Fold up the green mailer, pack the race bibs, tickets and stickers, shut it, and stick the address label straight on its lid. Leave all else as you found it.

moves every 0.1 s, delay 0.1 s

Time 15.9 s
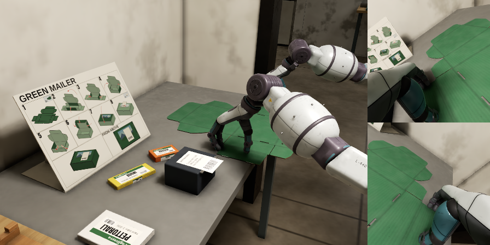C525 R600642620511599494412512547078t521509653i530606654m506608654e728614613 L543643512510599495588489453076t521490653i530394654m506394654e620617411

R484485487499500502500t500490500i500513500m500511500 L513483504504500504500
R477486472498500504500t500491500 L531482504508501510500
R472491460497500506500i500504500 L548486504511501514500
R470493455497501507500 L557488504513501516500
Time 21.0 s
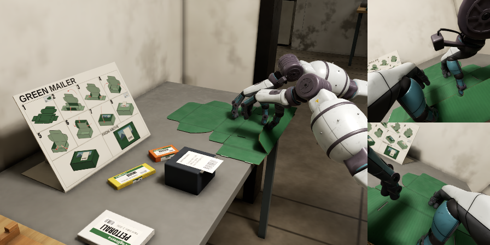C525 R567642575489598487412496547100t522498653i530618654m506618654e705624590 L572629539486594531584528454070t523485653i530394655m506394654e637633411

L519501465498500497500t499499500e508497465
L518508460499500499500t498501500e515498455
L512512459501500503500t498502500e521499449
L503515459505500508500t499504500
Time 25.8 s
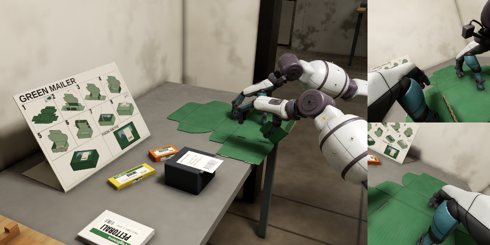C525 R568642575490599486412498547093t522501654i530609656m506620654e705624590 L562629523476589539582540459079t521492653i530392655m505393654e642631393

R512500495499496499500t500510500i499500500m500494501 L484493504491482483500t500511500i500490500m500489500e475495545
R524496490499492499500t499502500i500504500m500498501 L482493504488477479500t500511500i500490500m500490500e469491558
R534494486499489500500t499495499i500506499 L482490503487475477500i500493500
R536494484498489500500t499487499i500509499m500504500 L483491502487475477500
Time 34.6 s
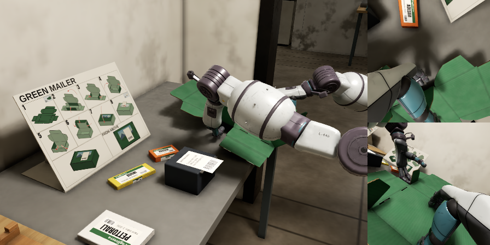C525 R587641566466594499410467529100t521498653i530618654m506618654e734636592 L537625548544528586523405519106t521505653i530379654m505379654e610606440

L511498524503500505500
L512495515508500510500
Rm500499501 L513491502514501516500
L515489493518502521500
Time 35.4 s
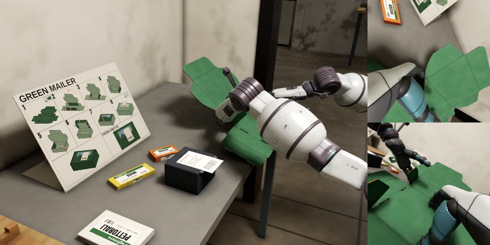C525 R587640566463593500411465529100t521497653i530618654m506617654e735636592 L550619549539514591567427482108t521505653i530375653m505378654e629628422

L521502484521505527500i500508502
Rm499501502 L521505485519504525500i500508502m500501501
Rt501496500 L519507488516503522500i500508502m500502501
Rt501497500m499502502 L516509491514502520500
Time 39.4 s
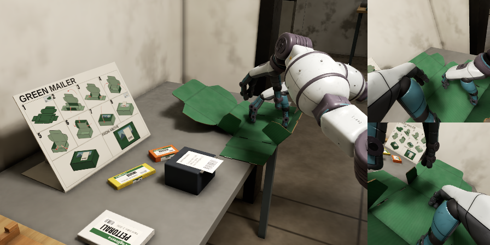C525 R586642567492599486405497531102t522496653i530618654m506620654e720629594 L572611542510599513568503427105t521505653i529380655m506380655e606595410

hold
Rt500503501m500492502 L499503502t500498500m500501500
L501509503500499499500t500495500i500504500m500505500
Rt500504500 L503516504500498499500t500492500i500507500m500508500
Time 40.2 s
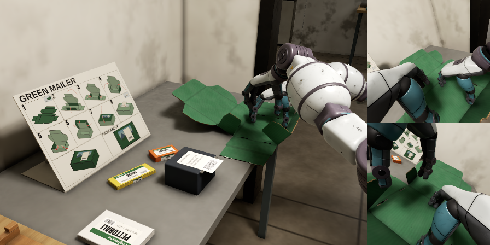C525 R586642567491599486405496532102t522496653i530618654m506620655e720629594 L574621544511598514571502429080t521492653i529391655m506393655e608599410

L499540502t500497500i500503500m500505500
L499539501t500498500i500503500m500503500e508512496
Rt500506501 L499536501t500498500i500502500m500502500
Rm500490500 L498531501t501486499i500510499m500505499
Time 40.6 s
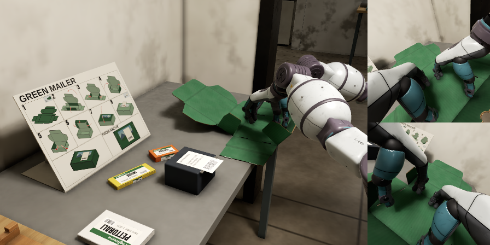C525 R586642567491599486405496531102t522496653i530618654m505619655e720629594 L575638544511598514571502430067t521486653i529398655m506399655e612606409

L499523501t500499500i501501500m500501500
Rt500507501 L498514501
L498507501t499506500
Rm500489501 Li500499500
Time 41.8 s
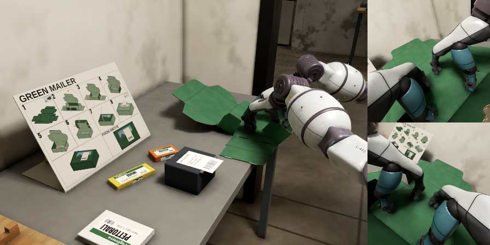C525 R586642567492599485405497532101t521497653i530618654m506619654e720629594 L575644544511598514571502430063t521484653i530400655m506400654e614609409

hold
hold
R499512502t500507500i500495500m500493500 L499516501
R499505508t500508500i500492500m500492500
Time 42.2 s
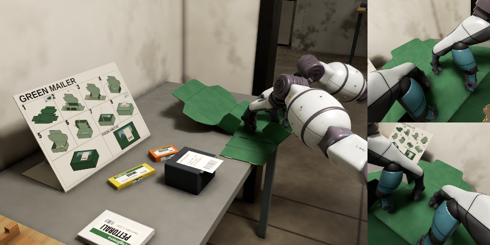C525 R586642567491599486405496532099t522499653i530617654m506619655e720629594 L575643544511598514571502430063t522484654i530400655m506400654e614609409

R501496524t500511500i500489500m499489500e505491513 L500517500
R504487541498501499500t499506500i500494500m499489500e509485521 Lt499503500
R507479552498503499500t500505500i500495500m500496500e509482524 Lm499496502
R508479553498506497500t500506500i500495500m500498499e505483521 L500516500
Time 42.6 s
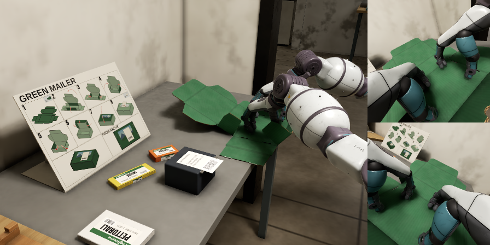C525 R588637581492598484406498533079t521508653i530607654m506607655e723624601 L574644545512598514571501430064t521485653i530400655m506401654e614608409

R505479551496516491500t501520499i500486500m500495499e491482515 L500516499
R502478549493526486500t500501500i500499500m500499500e476479509 L500516499
R500478544491533482500i500504500 Lm500495502
R500479542491535481500 Lm500494502
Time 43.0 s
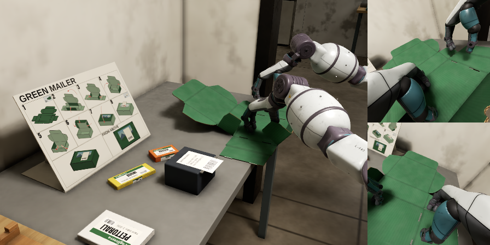C525 R591628600502597476421517560069t522515653i530602654m506605654e716617605 L574643545511598514571502430064t521485653i530400655m506401654e614609409

R499481540491536481500
R497485539489536482500t500498500
R491494535485535486500 Lm499493502
R484504530481535491500 Lt499502500
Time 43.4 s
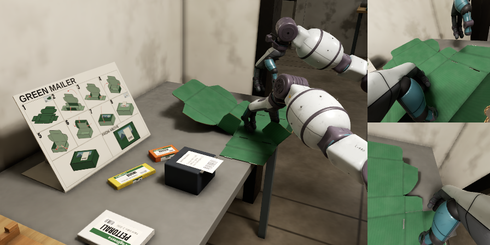C525 R590621615507589456465544583075t521511653i530606654m506606654e700607604 L574643545511598514571502430064t522485653i530400655m506401654e614609409

R477516523477533497500
R472525517475532502500
R470530513475532506500 Lm499492503
R470531510476531507500e490508483
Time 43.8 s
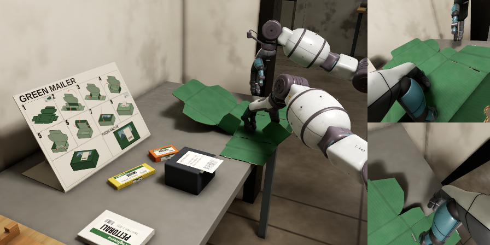C525 R580627621481569430500572570075t521510653i530606654m506606654e690606596 L574644545511598514571502430064t521485653i530400655m506401654e614609409

R471527500478527506500e492510483
R472521487482521505500e496511486 Lt499501500m499491502
R478510474489512503500e501512488
R489499471496505502500e505513491 Lm499490502
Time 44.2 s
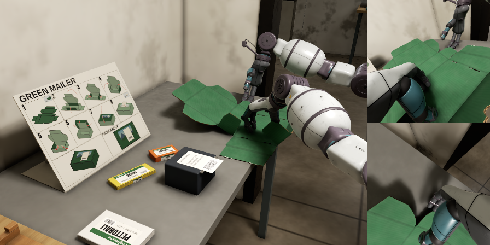C525 R569632618455547424512587547074t521510653i530606654m506604654e688609591 L575643545511598514571503430064t521485653i530400655m506401654e614609409

R502488474501501500500e508515493
R513478480504501498500e511513497
R515475478508501496500
R510480470511501494500 Lm500489503
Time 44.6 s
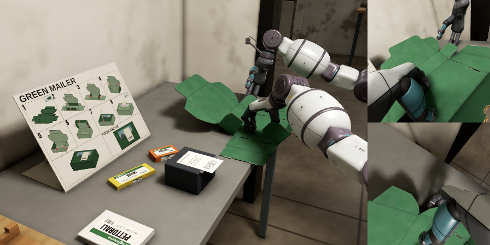C525 R573625608454553428515584552076t521510653i530606654m506607655e692615589 L575643545511598514571503430064t521485653i530400655m505401654e614609409

R498486464514501492500e497496501 Lt500501501
R488492461516502490500m499498500e488487503 Lm500489502
R481500462518502490500e481482500
R478506464517502490500e478479499
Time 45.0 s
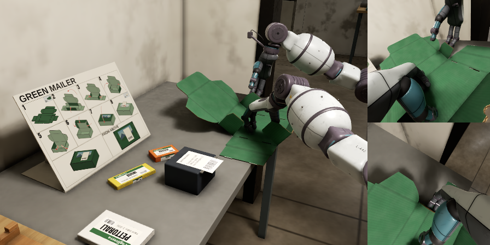C525 R572621595459570441524570567076t521510653i530606654m506607655e691613589 L575643545511598514571503430064t522484653i530400655m506400655e614609408

R478511470514501492500e480478501
R480514477511501494500e483479501
R482517483508501495500i500498500m501500500e486482500
R484517487506501496500e487483500 Lt499502500
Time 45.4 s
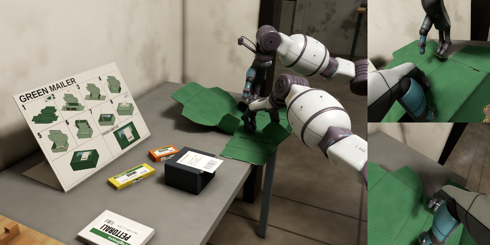C525 R564626583466585459533552579076t521510653i530607654m505606655e681603589 L574643545511598514571502430064t522484654i530400655m506399655e614609409

R487516490505501497500e489487500 Lm499491502
R489512493504500498500i501499501e492491499
R493507496e495495499 Lt499502500
R496505499
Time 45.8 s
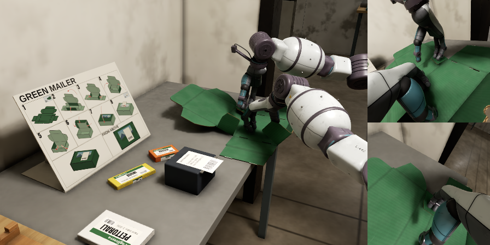C525 R560630580468588464535546582075t521510653i530606655m506606655e678599589 L575643545511598514571502430064t521484653i530400655m506399654e614609409

Ri500499500 Lm499492502
hold
hold
hold
R497503501i500501499
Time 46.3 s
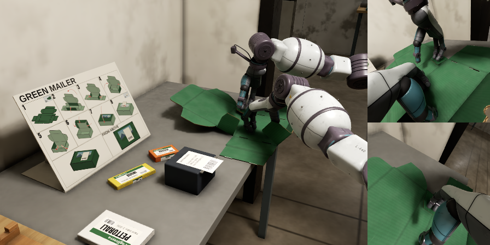C525 R560631580468588464535546582075t521510653i530605655m506606655e677599589 L575643545511598514571502430065t521484653i530400655m506399654e614609409

R496505502
Lm499493502
Ri499501500
hold
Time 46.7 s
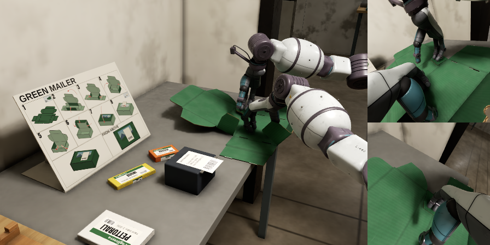C525 R560631580468588464535546582075t521510653i530605654m506606655e677599588 L575643545511598514571503430065t521484653i530400655m506399654e614609409

R498503501
Lm500493502
R501498504498500500500t500497500i500504500m500503500
R506489508496500501500t500493500i500509500m500507500
R513480514492499503500t500490500i500514500m500510500
R518473518490498505500t500490500i501515500m500510500
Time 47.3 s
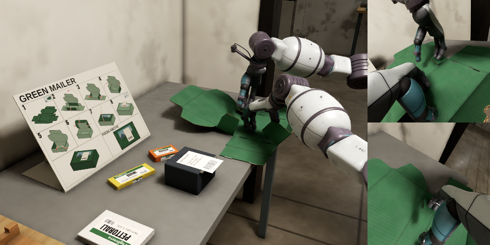C525 R561629581468587462535548581081t521508653i529609654m506608655e678599590 L574643545511598514571502430065t522485653i530400655m506399654e614609409

R519476526487498506500i501508500
R518486534484497507500i501500500e529506524
R515500541481497508500i500496500e532510522
R513509546480497510500e532512518 Lm499494502
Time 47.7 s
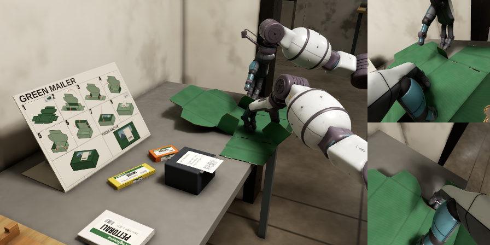C525 R570618592461574445526566570101t521498653i530621655m506618655e691602601 L574643545511598514571503430065t522484653i530400655m506399654e614609409

R505521543479496514500e530519510
R496531538479494520500i500499500
R488535522482495521500
R483527505487497517500
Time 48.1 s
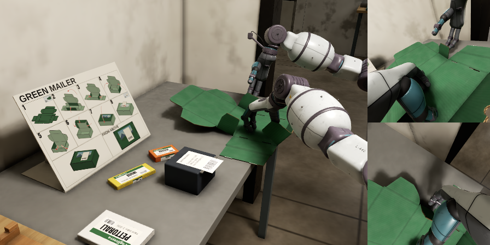C525 R571625607453545424504587549100t521498653i530618654m506618655e701610602 L574643545511598514571503430065t521485653i530400655m506399654e614609409

R481516487493499510500
R482508477498500505500
R489504475503498506500
R499503476507495512500
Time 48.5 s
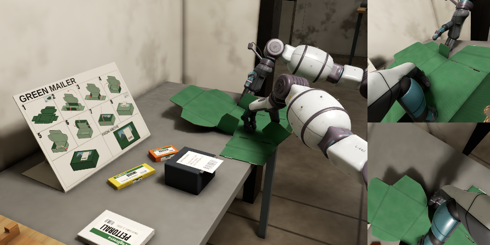C525 R565629602450532420491591541100t521498653i530619654m507618654e701615598 L574643545511598514571503430065t522485653i530400655m505400654e614609409

R509503476511490520500m498500500
R517502478514486527500m498498501 Lt499499501m501493502
R522501483516484530500i498495501m498496501
R524502489518485530500m499496501
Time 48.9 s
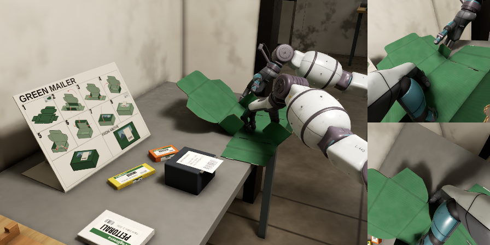C525 R570629594452533419459574554103t521498653i530620654m505621654e717626596 L574643544510598514572502430065t522485653i530400655m505399654e614609409

R522507491521486529500i499496501m500495500 Lt499499500
R518513491524488527500
R515517492527489526500 Li500501500m500497501
R514520492528490525500i500495501m500497500 Lt501494499i500504499m500501500
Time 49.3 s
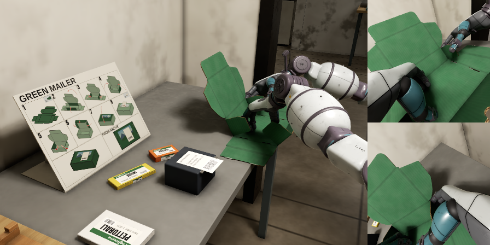C525 R579631592453541422427532561101t521498653i529620654m505618654e734635593 L574643544511598514571502430066t521486654i530400655m506400654e614609409

R513523493526492525500i500494501m500498500 Lt501489499i500507499m500503499
R510524493522494525500m500499500
R505522495517496523500m500501500 Lt501491500i500501500
R501518496511497519500i501493501m500502500 Lt501493500i500498501m500502501
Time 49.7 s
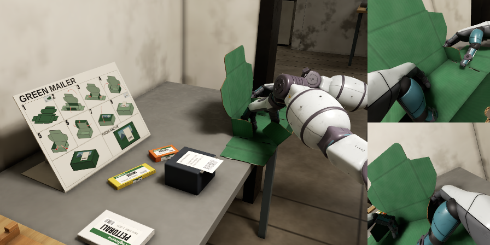C525 R583638590445548432419489557100t521498653i529620654m505616654e744640590 L574644544511598514571502430063t521486653i530406654m506400653e614609409

R499514498506499512500 Lt501495500i500496500
Rt495500500i501493502 Li500497500m500501501
R497510497501500502500t490499499 Lt501496500i500498500
Rt487498499i500495501 Lt500497500i500498500
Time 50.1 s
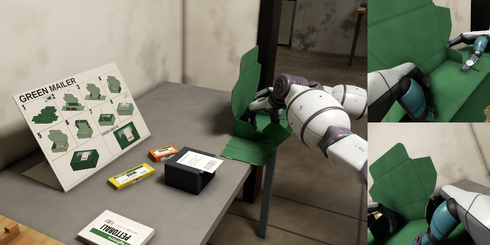C525 R584640591438544435421469553098t531499654i530618655m505618654e747642587 L574644544511598514571502430064t521486653i530403654m506400654e614609409

Rt485498499
Rt484499499 Lt500498500
R497510496t482499499
R497513497t481499499
R497514497t479499498i500496500
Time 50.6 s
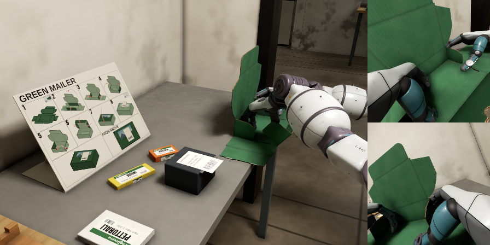C525 R584640591438543435422469554099t529498653i530617655m505618654e747642587 L574644544511598514571502430065t521486653i530401654m506400654e614609409

Rt478498498 Lt500497501
R497515496t476498497i500497500 L500517501
Rt474498497
Rt473498497i500498501 Lt501497500
Rt471497496 Lt501495500i500501500
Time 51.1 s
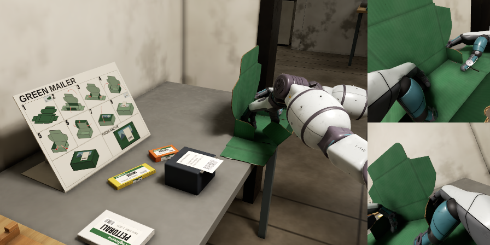C525 R584640591439543434421470554098t529500654i530617654m505618654e747642587 L574644544511598514571502430065t521485653i530401654m506399654e614609409

Rt470497495 Lt501494500i500502500m500502501
Rt469496495
Rt468496495 L497504502500500500500t501495500i500501500
Rt467497495 L498503501t501497500i500499500m500501500
Rt466497494i499497501 L499502501501500499500t500502500i500496500m500498500
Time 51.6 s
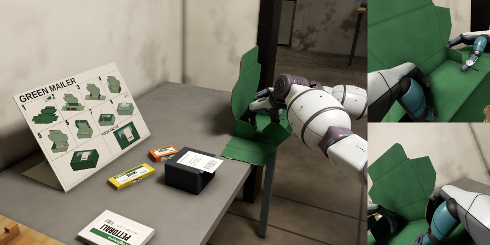C525 R584640591438543434421471554099t528499654i530618655m505618654e747642587 L574643544511599513571502430061t521483653i530403654m506399654e614609409

Rt465497494 L501490498t500508500i500493500m500494500
R499514496 L501471497t500508500i500493500
Rt465497493 L499455497m500496500
R499514497t465497493i500495500 L499450497500500500500e487479498
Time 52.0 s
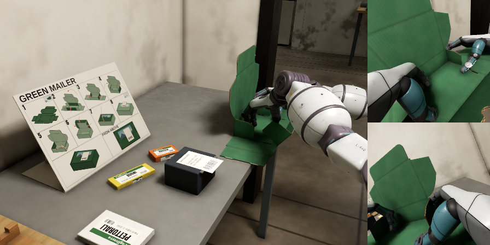C525 R584640591438543434421472555100t526498654i529619655m505618654e747642587 L575636543511598514571502430072t521488653i530396654m506395654e612606408

Ri501495500 L495454489500494496500e489480495
Rt465498493 L490462478500486490500e492483491
R499514497 L486476468500478483500
L482489462501473478500
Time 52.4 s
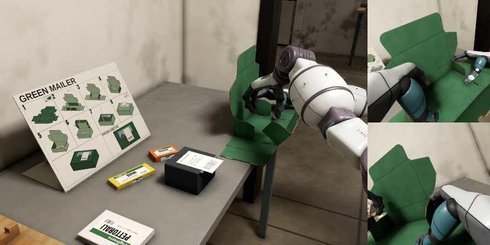C525 R584640590438542434421472555100t525497653i529617654m505618654e747642587 L574617537517597517579496439075t521489653i530395654m506394654e609599405

L480499459501469476500
Ri502498501 L480502458500468475500
L483503458500468475500e506498479
R499513498 L485505458500469476500
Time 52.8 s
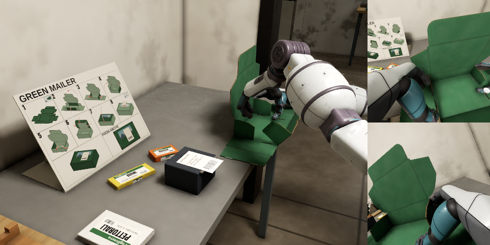C525 R584640590438542434421473555100t525497653i529618655m505618654e747642587 L568615521538587531592468477075t522489653i530395654m506394654e612599396

L488509459500469476500
L492512461500469475500
L496515462500468475500
R499514498t467499493 L499517463499468475500
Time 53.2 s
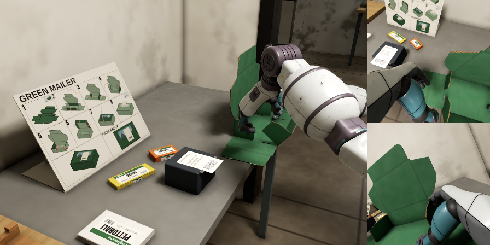C525 R584640590438542434422473556101t524497653i529618655m505618654e747642587 L565616507546574548581442510075t522489653i530395654m506394654e615600389

Ri502498500 L501518464500469476500
Rt467500494 L501518464500469476500e517506474
Rt467501494 L502517468500473478500
L501513474500478482500
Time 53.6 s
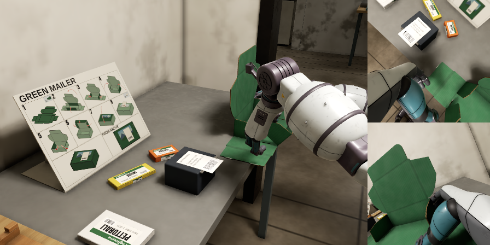C525 R584640590438542434422473556100t525497653i530618654m505618654e747642587 L566622490541557572540419542075t522489653i530395654m506394654e624604377

Rt468501494 L500509485500486489500
L499505494499494495500
hold
hold
